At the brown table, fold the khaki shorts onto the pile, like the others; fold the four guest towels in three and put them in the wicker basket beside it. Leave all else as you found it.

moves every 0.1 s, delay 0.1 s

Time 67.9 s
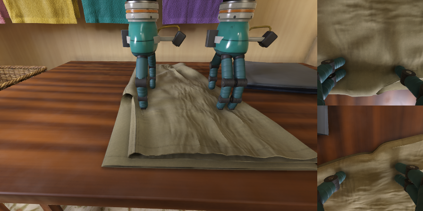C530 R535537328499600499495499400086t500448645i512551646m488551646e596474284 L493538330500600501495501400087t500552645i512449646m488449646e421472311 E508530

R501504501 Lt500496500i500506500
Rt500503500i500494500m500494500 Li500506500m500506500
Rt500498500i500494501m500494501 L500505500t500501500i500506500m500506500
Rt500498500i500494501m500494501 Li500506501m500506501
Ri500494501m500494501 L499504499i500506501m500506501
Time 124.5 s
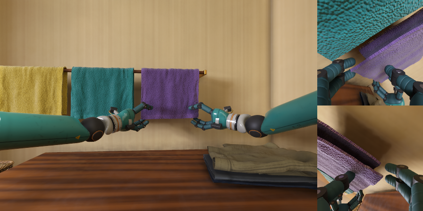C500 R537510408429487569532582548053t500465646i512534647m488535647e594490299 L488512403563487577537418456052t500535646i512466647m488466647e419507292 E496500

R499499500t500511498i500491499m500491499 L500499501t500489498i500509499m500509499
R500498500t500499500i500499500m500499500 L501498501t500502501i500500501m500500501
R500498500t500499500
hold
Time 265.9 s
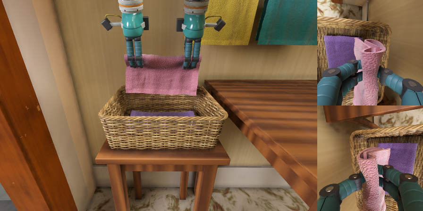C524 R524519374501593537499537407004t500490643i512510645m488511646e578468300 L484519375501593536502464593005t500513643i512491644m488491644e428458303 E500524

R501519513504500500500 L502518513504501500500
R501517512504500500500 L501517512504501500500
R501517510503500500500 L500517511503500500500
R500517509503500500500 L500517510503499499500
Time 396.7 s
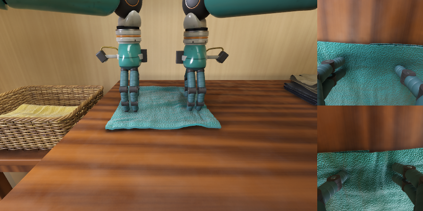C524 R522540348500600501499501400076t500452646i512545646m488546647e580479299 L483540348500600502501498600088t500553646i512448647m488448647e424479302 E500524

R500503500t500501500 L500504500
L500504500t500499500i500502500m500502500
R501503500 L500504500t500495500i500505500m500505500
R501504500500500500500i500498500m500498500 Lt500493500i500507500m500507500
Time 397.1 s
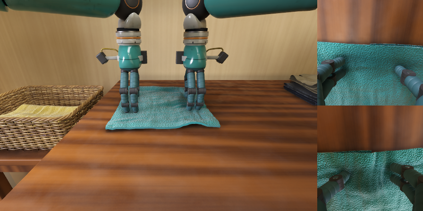C524 R522540348500600501499501400072t500454646i512543646m488543647e580479299 L483541348500600502501498600088t500553646i512448646m488449647e424479302 E500524

hold
Lt500496500
Lt500498500
Ri500499500m500499500 Lt500499500
Rt500503500i500497500m500497500 Lt500497500i500504500m500503500
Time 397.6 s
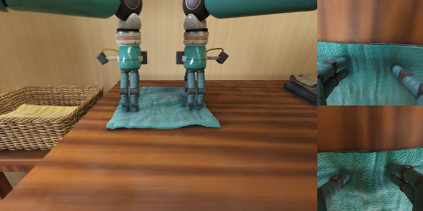C524 R522540348500600501499501400072t500454646i512542646m488543647e580480299 L483541348500600502501498600078t500548645i512453646m488454646e424480302 E500524

Rt500511499i500491499m500491499 L500504501t500487500i500511500m500510500
Rt500522497i500484498m500483498 Lt500477498i500519499m500518499
Rt500529494i500478496m500478496 Lt500472495i500523497m500522497
R500503500t500527493i500478496m500478496 Lt500473493i500523496m500523496
Rt500521494i500481496m500481496 Lt500478493i500521496m500521495
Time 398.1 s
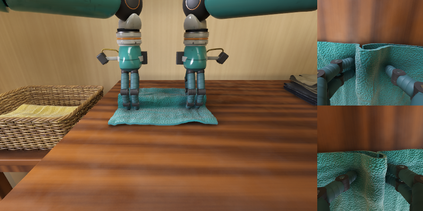C524 R523540348500600501499501400040t500472643i512529644m488529645e580480299 L483541348500600502501498600045t500530644i512468645m488468645e424480302 E500524

R500502500t500515496i500484497m500484497 Lt500484495i500517497m500517496
R500502500t500511498i500487498m500487498 L500502500t500488497i500514497m500514497
Rt500510497i500489498m500489498 L500502500t500491498i500511498m500511498
R500503501t500511496i500488497m500488497 L499503500t500491498i500510498m500511498
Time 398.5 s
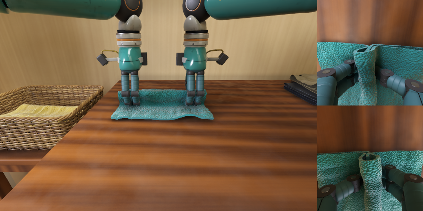C524 R523541348500600501499501400006t500490639i512512642m488513642e580480299 L483542348500600502501498600006t500510638i512488642m488487642e424480302 E500524

R500504501t500512495i500488496m500488496 Lt500489497i500511497m500512497
Rt500513495i500488496m500487496 L499504501t500488496i500512497m500513497
Ri500487496 Li500512496m500513496
Lt500487494i500513495m500514495
Rt500514494i500486495m500486495 Lt500486494i500514495m500515495
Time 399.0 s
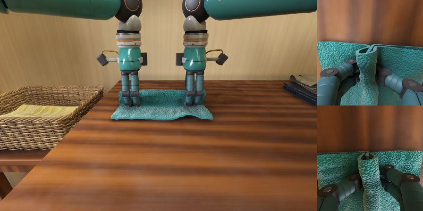C524 R522541348500600501499501400004t500490641i512510644m488511644e580480299 L483542348500600502501498600004t500509641i512489644m488489644e424480302 E500524

L499504501
Rt500515493 Lm500515494
R501504501i500486494m500485494 Lt500485493i500514494m500516494
L499504501i500515494
R501503501
Lt500484493m500516493
R501504501 Lt500484492
L499504501
Lt500484492i500516493m500517493
hold
L499503501
hold
L499504501
Lt500483492
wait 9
R500499501 L499500501
R500495501 L500496501
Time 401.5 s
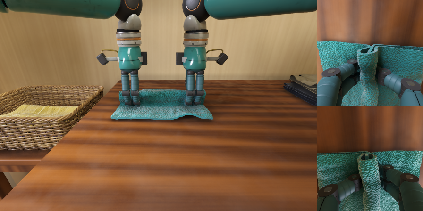C524 R522540348500600501499501400004t500490641i512510644m488511644e580480299 L483541348500600502501498600003t500509642i512490645m488489646e424480302 E500524

R501491502501500500500 L500491502501500501500
R501486501t500516492i500485494 L499486501t500483491i500516493m500518492
R500483500501500500500 L500483501
R500483500 L500482501
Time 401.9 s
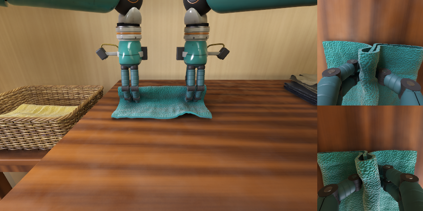C524 R523537348500600502499502400004t500490642i512510644m488510644e581478299 L483538348499600502501498600003t500509642i512490645m488489646e424478302 E500524

R500482501501500500500m500485494 L500481501501500500500
R500481501t500517492 L500481501t500482491
R500481501501500500500 L500480501501501500500
R500481502501500500500i500485493 L500480501501500500500
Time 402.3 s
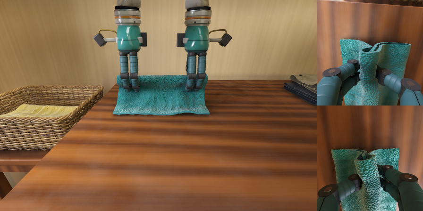C524 R523529348500600504499504400003t500489642i512509645m488510645e581474299 L483529349500600504501496600003t500509642i512490645m488489646e423473302 E500524

R500482502502500500500m500484493 L500481501502500500500
R500483501t500518491 L500482502i500517493
R499483502502500500500 L500483502502500500500i500517492
R499484504502500500500i500484493 L499484504502500500500
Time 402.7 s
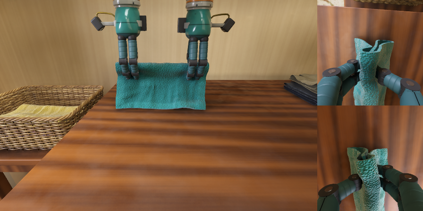C524 R523521349500600506499506400003t500490642i512510645m488510645e581470299 L483521350500600506501494600003t500509643i512490645m488489646e423469302 E500524

R499485507503500500500 L498485507504500500500m500518491
R497484511505500500500 L497485511505500500500
R496484516507500500500 L496484515506500500500
R495485518508500500500 L495484518507500500500
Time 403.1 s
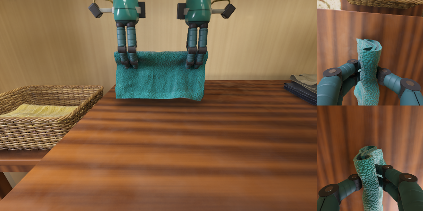C524 R522514352500599511499511401003t500489643i512509645m488510645e580466300 L482514353500599511501489599003t500509643i512490646m488489646e423466302 E500524

R495487518507500500500 L495486519507500500500
R495488518507500499500 L495488518507500500500m500518492
R496490515506500500500 L496490515506501500500
R497492511505500500500 L496492511505500500500t500481490
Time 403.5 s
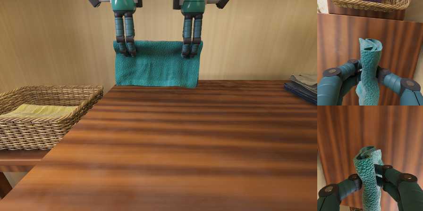C524 R520507360501598521499521402003t500489643i512509645m488510645e577463301 L480508361500598521501479598003t500510643i512490645m488489646e423462302 E500524

R498496506 L498496506
L500499502501500500500
hold
hold
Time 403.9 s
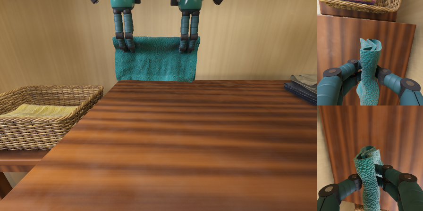C524 R519505363501597526499526403003t500489643i512509645m488510645e575462301 L479505364500597526501474597003t500510643i512491645m488490646e423461302 E500524

hold
hold
hold
hold
